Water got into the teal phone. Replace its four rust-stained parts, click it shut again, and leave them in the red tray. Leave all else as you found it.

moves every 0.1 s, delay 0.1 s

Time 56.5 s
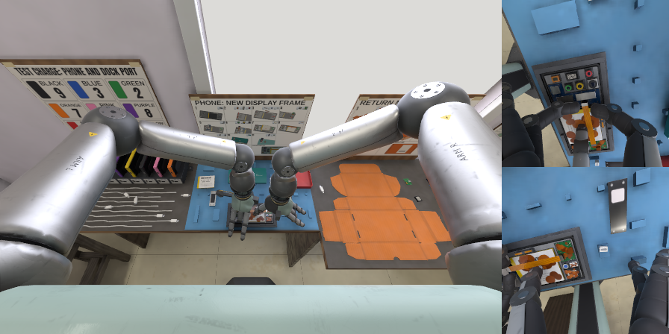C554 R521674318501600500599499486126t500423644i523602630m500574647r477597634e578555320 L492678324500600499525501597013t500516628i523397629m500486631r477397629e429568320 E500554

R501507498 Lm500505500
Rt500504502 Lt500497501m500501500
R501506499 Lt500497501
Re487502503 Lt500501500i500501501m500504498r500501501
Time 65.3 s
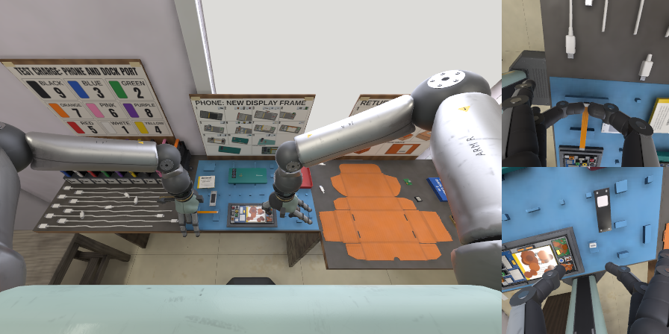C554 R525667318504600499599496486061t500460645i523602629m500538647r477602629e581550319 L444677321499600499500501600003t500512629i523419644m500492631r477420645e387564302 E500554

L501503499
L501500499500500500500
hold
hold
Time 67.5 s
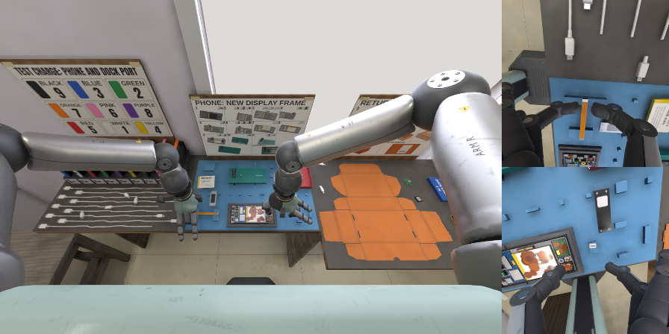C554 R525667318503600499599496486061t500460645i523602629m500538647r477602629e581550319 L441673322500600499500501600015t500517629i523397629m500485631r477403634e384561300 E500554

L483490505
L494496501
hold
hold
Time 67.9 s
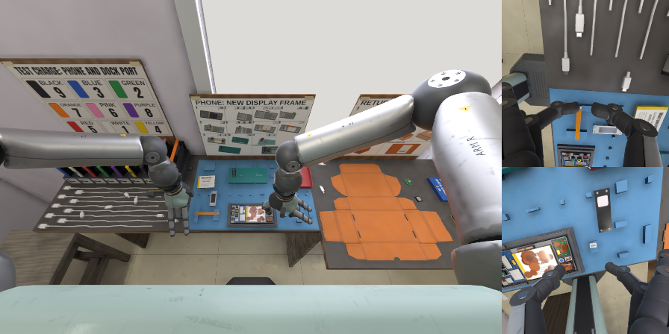C554 R525667318504600499599496486061t500460645i523602629m500538647r477602629e581550319 L437670324500600499500501600015t500517629i523397629m500485631r477403634e381558298 E500554

hold
hold
Lt500502502m500498502r500496497
Lt500514512m500486511
Lt500532518m500464518
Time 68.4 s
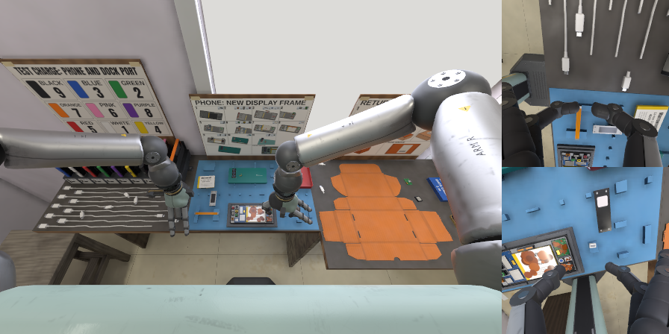C554 R525667318504600499599496486061t500460645i523602629m500538647r477602629e581550319 L437670324500600499500501600021t500520632i523397629m500482634r477402633e381558299 E500554

Lt500547515m500452514r500496496
Lt500545507m500456505r500496497
Lt500530500m500472498
Lt500519497
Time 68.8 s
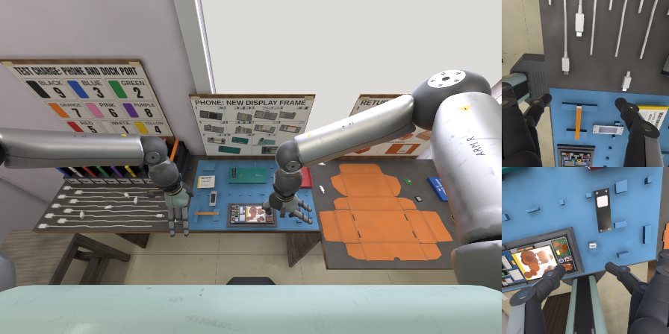C554 R525667318504600499599496486061t500460645i523602629m500538647r477602629e581550319 L437670324500600499500501600118t500567647i523397629m500431648r477399631e381558299 E500554

Lm500495499
hold
Lm500501500
R498495499 L501495501500497500500t500497499m500505500
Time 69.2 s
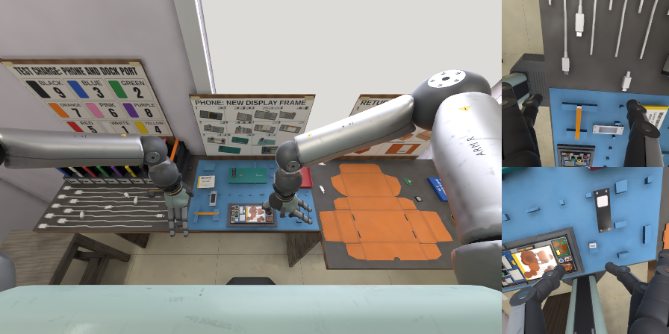C554 R525667318504600499599496486061t500460645i523602629m500538647r477602629e581550319 L437670324500600499500501600126t500575645i523397629m500426646r477397629e381558299 E500554

R495490500500499501500 L503489505500494500500t500493500m500508500
R485492503500497501500 L505488511500486500500t500490500m500510500
R474500506500495501500 L507493518500476500500t500489500m500511500
R465505508501494502500e470504507 L508498522500470500500t500491500m500511500
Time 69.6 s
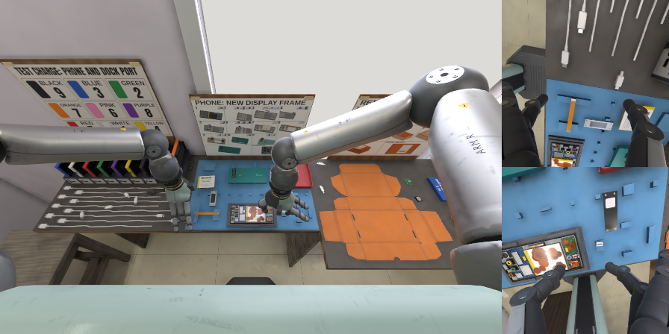C554 R518665320502600499599498490061t500460645i523602629m500538647r477602629e576549321 L439666329500600499478501598111t500566646i523397629m500438647r477397629e383557300 E500554

R463507508501493503500 L509500523500469500500t500492500m500511500
R470507506500494502500 L509501522500469501500t500494499m500511500
R478506504500495501500 L510501521501469501500t500494499m500512500
R488503502 L510500522501469500500t500493499m500512500
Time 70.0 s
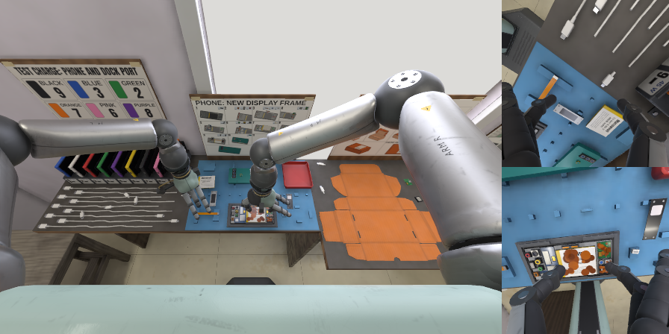C554 R505669322500600499600500499061t500460645i523602629m500538647r477602629e565552322 L443667339500600499435501576089t500558645i523397629m500451647r477397629e389560304 E500554

R497500500501499501500 L509500522500469500500t500492500m500511500
L509500522500469500500t500491500m500505500e519504512
L510500522501469500500t500491500m500504500
R501500499 L507499516501477501500t500491500
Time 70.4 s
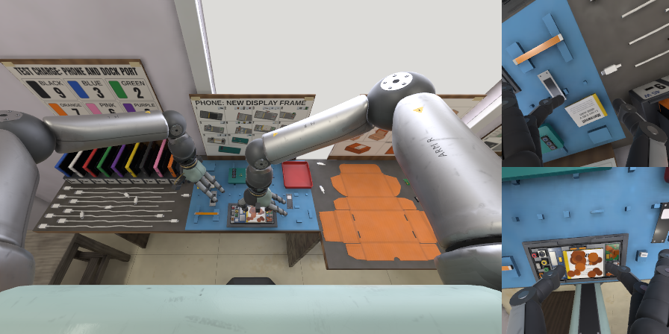C554 R503669323499600500600501500061t500460645i523602629m500538647r477602629e564552322 L446668349500600499408501538072t500549645i523397629m500460647r477397629e396562308 E500554

L503500506t500491500
L501499500t500501500m500505500r500501501
Lt500497500i500503503m500511499r500506505
Li500500499m500499500r500500499
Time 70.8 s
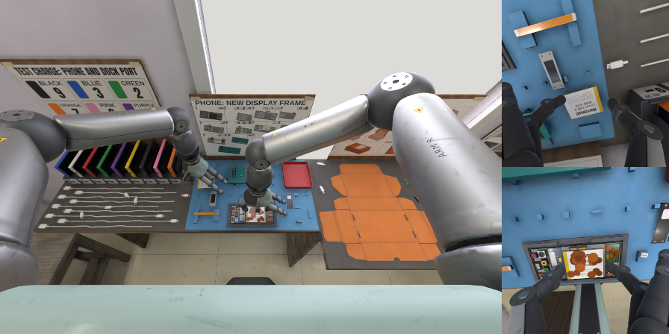C554 R503669322499600500600501500061t500460645i523602629m500538647r477602629e564552322 L447668351500600499405500530062t500545645i523398630m500465647r477399630e397563309 E500554

Lt500498500i500500499m500499500r500499499
Lt500496500i500498498m500494500
Lt500497500m500497500
L501498499
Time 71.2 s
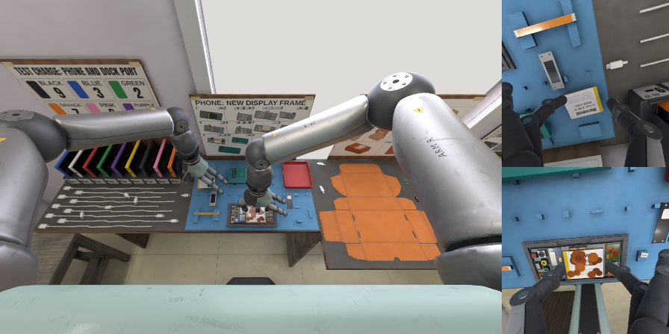C554 R503669322499600500600501500061t500460645i523602629m500538647r477602629e564552322 L447668351500600499405500530061t500541645i523397629m500463646r477397629e397563309 E500554

hold
L501499499
hold
L502499501500496500500
L505500510500485500500
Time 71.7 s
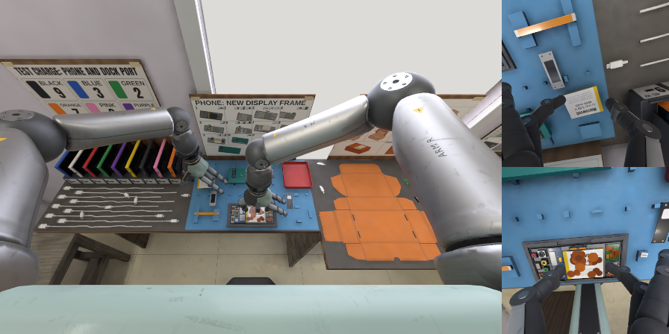C554 R503669323499600500600501500061t500460645i523602629m500538647r477602629e564552322 L447668351500600499404500528061t500540645i523397629m500462647r477397629e398563309 E500554

L507500516500477500500
L505500511500484500500
hold
hold
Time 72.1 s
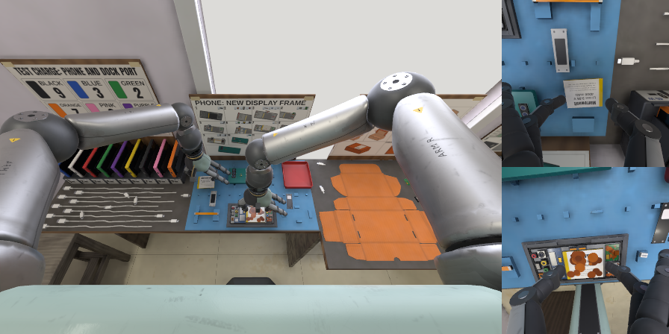C554 R503669322499600500600501500061t500460645i523602629m500538647r477602629e564552322 L449668356500600499400500506061t500540645i523397629m500462647r477397629e401565311 E500554

hold
hold
R500505499 L503500506501490500500
R500511499 L506501512501482500500
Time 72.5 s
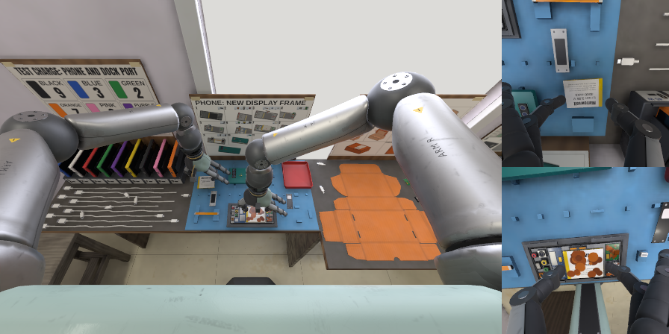C554 R503670323499600500600501500061t500460645i523602629m500538647r477602629e564553322 L449668357500600499400500501061t500540645i523397629m500462647r477397629e402565311 E500554

R500512499 L505500509500487500500
R500509500
R500504499500500500500
hold
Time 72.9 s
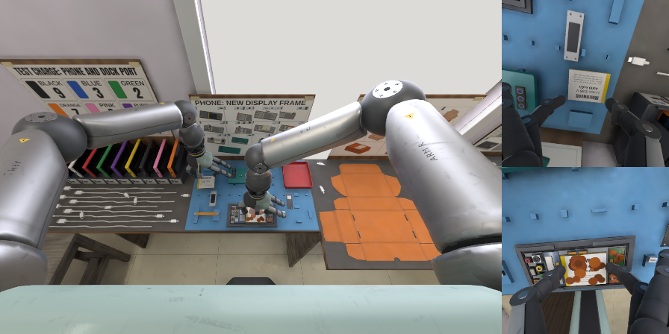C554 R503674322499600500600501500061t500460645i523602629m500539647r477602629e562556322 L450669360500600499401500489061t500540645i523397629m500462647r477397629e404566312 E500554

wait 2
Rt500502500
Rt500505500
hold
Rt500505500
Rt500505500
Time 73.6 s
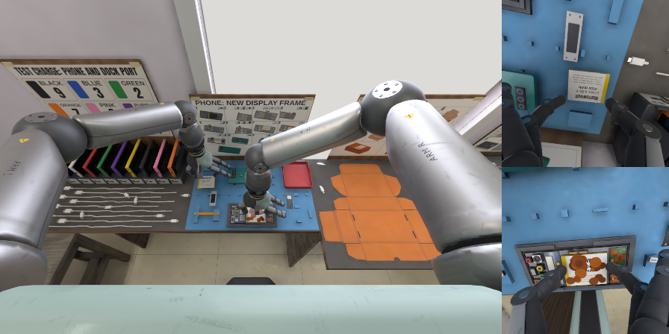C554 R503674322499600500600501500058t500464645i523602629m500539647r477602629e563556322 L450669360500600499401500489061t500540645i523397629m500462647r477397629e404566312 E500554

Rt500505500
Rt500505500
Rt500505500
Rt500505500
Rt500505500
Rt500505500
Rt500506500
Rt500502500
Rt500505498i500499501m500492499r500499501
Rt500508498i500495504m500488499r500494505
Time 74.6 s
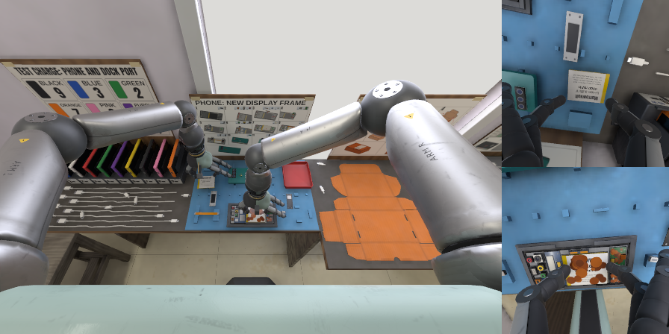C554 R503674322499600500600501500053t500468645i523602629m500539647r477602629e563556322 L450669360500600499401500489061t500540645i523397629m500462647r477397629e404566312 E500554

Rt500509498i500494505m500487499
Rt500510498i500494505m500488499r500494505
Rt500511497i500494505m500488498r500494505
Rt500512497i500494505m500486497r500494505
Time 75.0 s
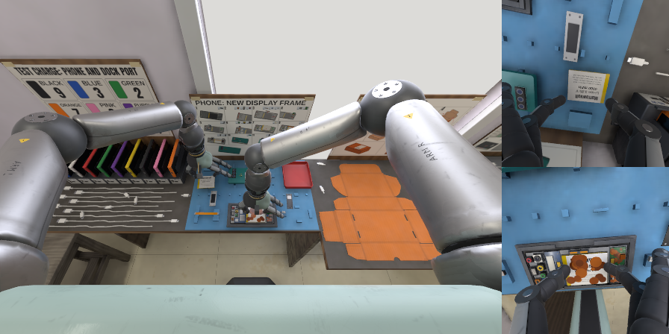C554 R503674322499600500600501500050t500468645i523596635m500536646r477596635e562556322 L450669360500600499401500489061t500540645i523397629m500462647r477397629e404566312 E500554

Ri500493505m500485497r500493505
Rt500513497i500496503m500483497r500496503
Rt500514497m500482497
Ri500497502r500498501
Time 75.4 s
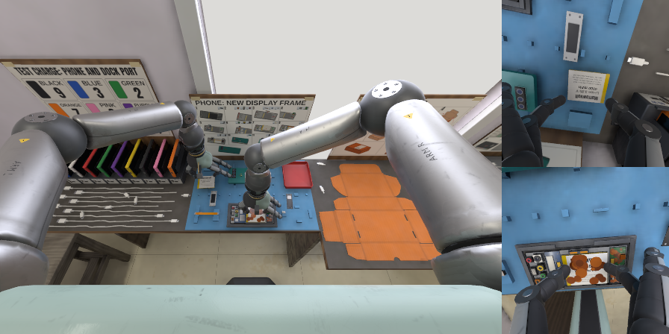C554 R503674322499600500600501500050t500468645i523591639m500536646r477591639e562556322 L450669360500600499401500489061t500540645i523397629m500462647r477397629e404566312 E500554

R502499499i500499501r500499501
R502498499
R502496499m500482496r500498501
R502493500500501500500
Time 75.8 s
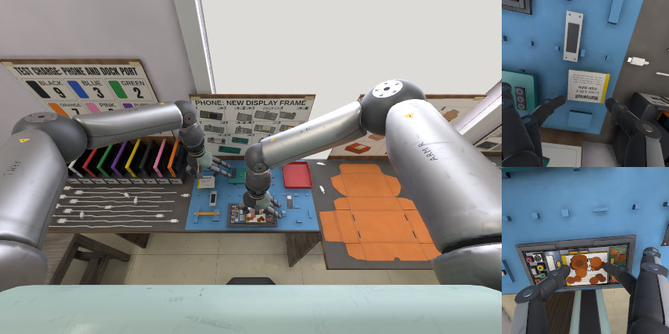C554 R503673322499600500600501500050t500468645i523589640m500536647r477589640e563555322 L450669360500600499401500489061t500540645i523397629m500462647r477397629e404566312 E500554

R504488501500503500500
R507485505500507500500t500514496r500497501
R516489514500517500500r500497502
R525494523500526500500r500496502
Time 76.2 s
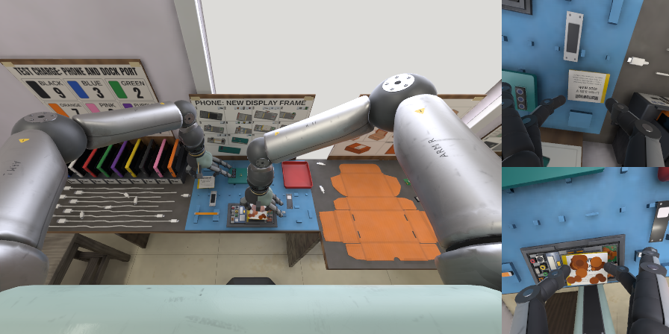C554 R506668326499600500599501487050t500468645i523589640m500536647r477585642e567553322 L450668360500600499401500489061t500540645i523397629m500462647r477397629e404566312 E500554

R530497528500531500500r500496502
R530498528500531500500r500498501
R530499529500531500500r500498501
R530499528500531500500
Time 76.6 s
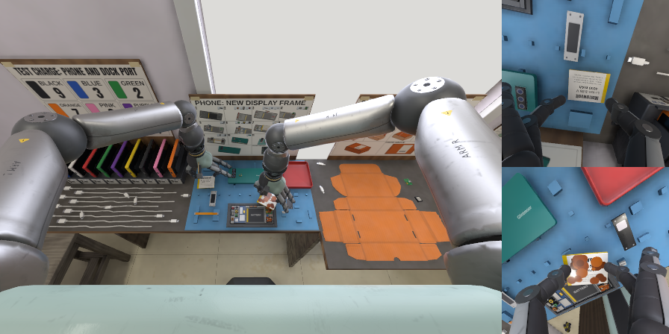C554 R519668339499600500582500443050t500469645i523589640m500537646r477582644e578554320 L450668360500600499401500489061t500540645i523397629m500462647r477397629e404566312 E500554

R531499528501532500500e516503496
R530499528501532500500
R529499528500530500500
R530499529500531500500
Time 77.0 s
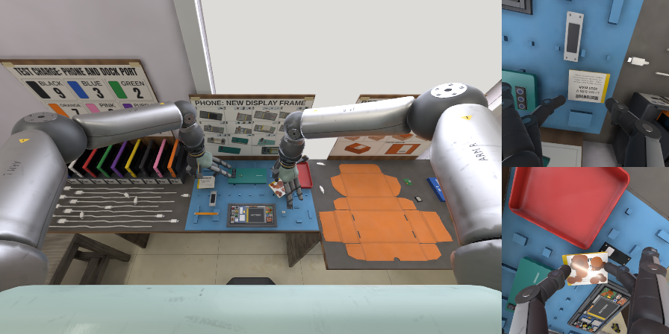C554 R532668352500600500546500411050t500469645i523589640m500537646r477581644e585556318 L450669360500600499401500489061t500540645i523397629m500462647r477397629e404566312 E500554

R528499528501530500500
R527499525501528500500
R521500519500523500500
R514500513500516500500
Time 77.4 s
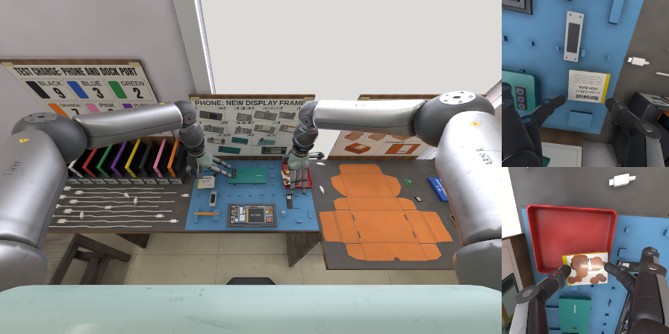C554 R543668363500600500507500400050t500469645i523589640m500537646r477581644e588558316 L450669360500600499401500489061t500540645i523397629m500462647r477397629e404566312 E500554

R507500506501508500500
hold
hold
hold
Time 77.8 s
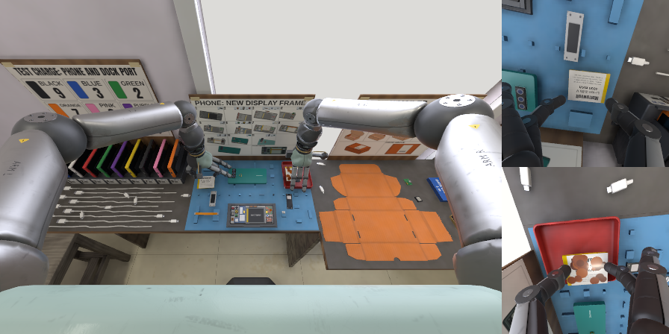C554 R545668364500600501499501400050t500469645i523589640m500537646r477581644e589559316 L450669360500600499401500489061t500540645i523397629m500462647r477397629e404566312 E500554

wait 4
R499499498
hold
hold
R500498499499500500500
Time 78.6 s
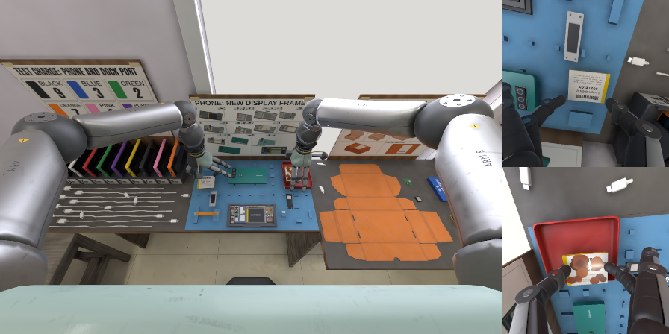C554 R545668364500600501500501400050t500469645i523589640m500537646r477581644e589559316 L450669360500600499401500489061t500540645i523397629m500462647r477397629e404566312 E500554

hold
R500499499
hold
hold
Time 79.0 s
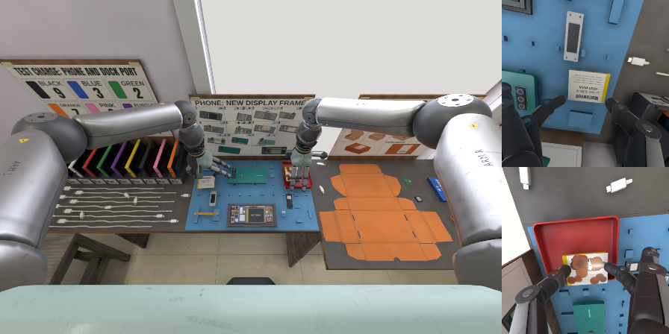C554 R545668364500600500500500400050t500469645i523589640m500537646r477581644e588559316 L450669360500600499401500489061t500540645i523397629m500462647r477397629e404566312 E500554

hold
R501504500
R502509502
R502512501
R500511500
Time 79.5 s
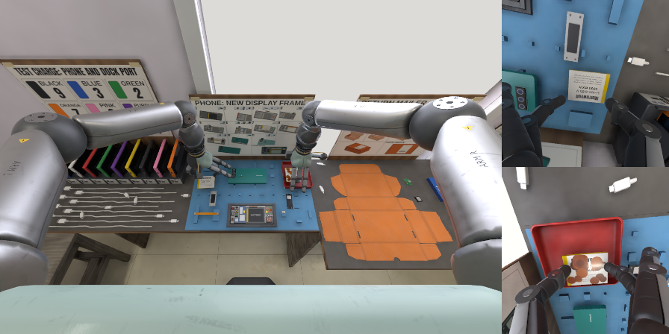C554 R546672365500600500500500400050t500469645i523589640m500537646r477581644e587561316 L450669360500600499401500489061t500540645i523397629m500462647r477397629e404566312 E500554

R500509499
R500506499
R500503499
hold
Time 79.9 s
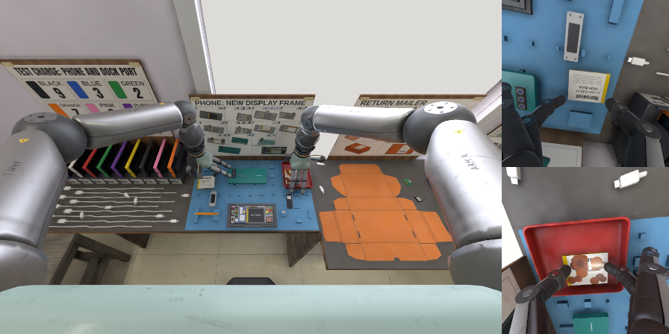C554 R545675365500600500500500400050t500469645i523589640m500537646r477581644e586563316 L450669360500600499401500489061t500540645i523397629m500462647r477397629e404566312 E500554

hold
Rt500512497i500502499m500483497r500501499
R500501499t500504499i500507495m500489499r500510494
Rt500496500m500497500r500517489
Rt500493500i500512490m500500501r500517488
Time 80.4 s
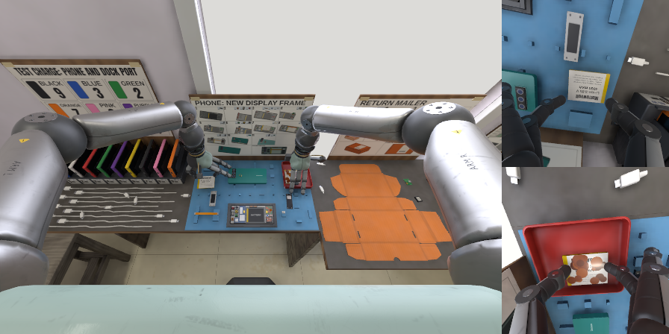C554 R545675365500600500500500400051t500468645i523593637m500536646r477588640e586563317 L450669360500600499401500489061t500540645i523397629m500462647r477397629e404566312 E500554

R500500499t500492500m500501500r500513491
Rt500492500m500501500r500508493
R500499499i500506494r500505496
R500498498t500498500i500503498
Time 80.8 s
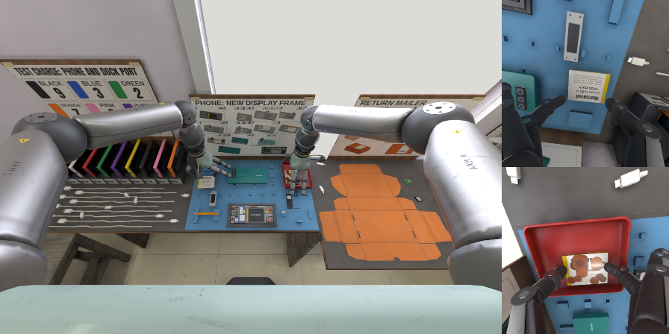C554 R545675365500600500500500400058t500461645i523598633m500537646r477601630e586563317 L450669360500600499401500489061t500540645i523397629m500462647r477397629e404566312 E500554

Rt500501500
Ri500504496
Ri500503497
hold
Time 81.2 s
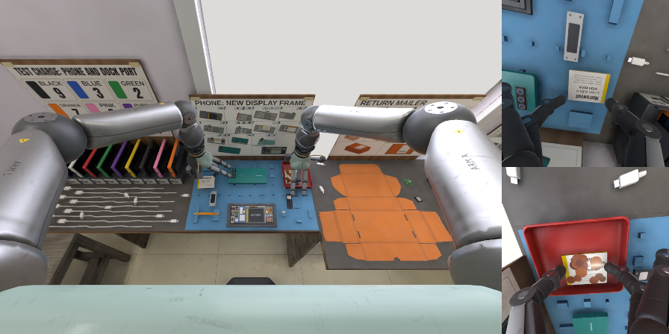C554 R545675365500600500500500400058t500461645i523602630m500537646r477603629e586563316 L450669360500600499401500489061t500540645i523397629m500462647r477397629e404566312 E500554

R500497499500499500500
R500490498500497500500
R498484494501493500500
R491485483500484500500
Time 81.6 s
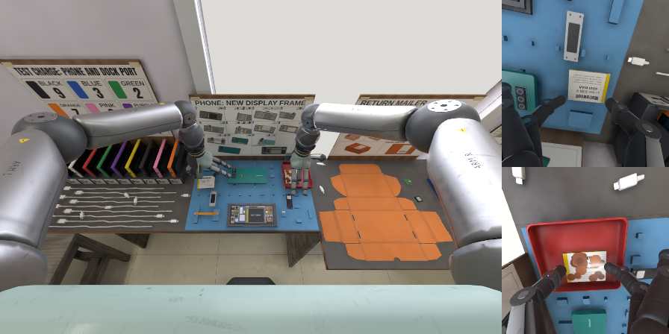C554 R545671364500600501505501400058t500461645i523603629m500537646r477603629e588561316 L450669360500600499401500489061t500540645i523397629m500462647r477397629e404566312 E500554

R485491474500477499500
R489495480500483500500e500492501
hold
hold
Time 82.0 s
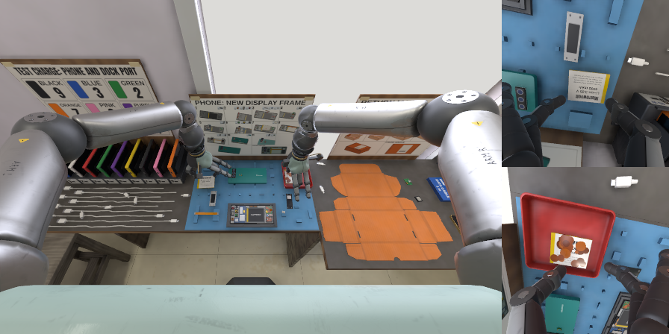C554 R541668357500600500527501404058t500461645i523603629m500537646r477603629e589557316 L450668360500600499401500489061t500540645i523397629m500462647r477397629e404566312 E500554

R500500499500500500500
hold
hold
Rt500495502m500505502
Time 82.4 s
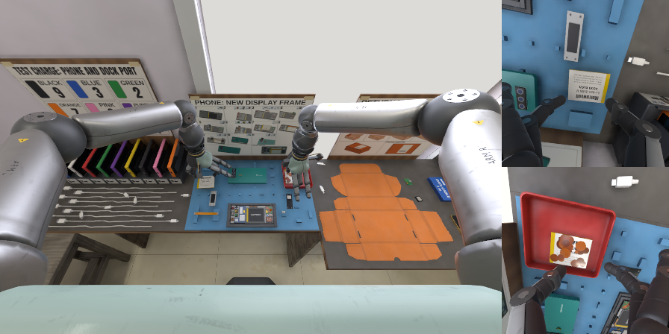C554 R541669357500600500527500404058t500461645i523603629m500537646r477603629e589557316 L450668360500600499401500489061t500540645i523397629m500462647r477397629e404566312 E500554

Rt500483504m500517503
Rt500474503m500529502
Rt500471499m500531498
Rt500479498m500522497
Rt500485497
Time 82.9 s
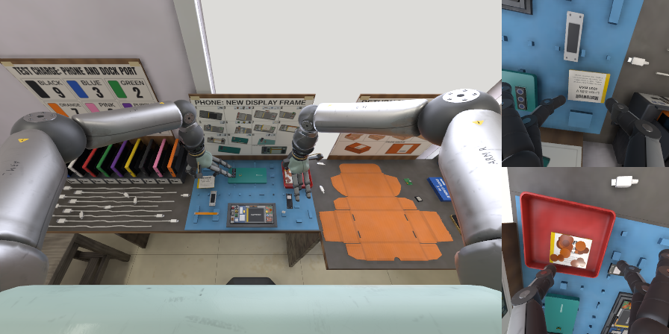C554 R541669357500600500527500404113t500436648i523603629m500567648r477603629e589557316 L450668360500600499401500489061t500540645i523397629m500462647r477397629e404566312 E500554

Rt500491498
hold
R500498499t500500499m500499500
R499495497500499500500t500505500m500495500
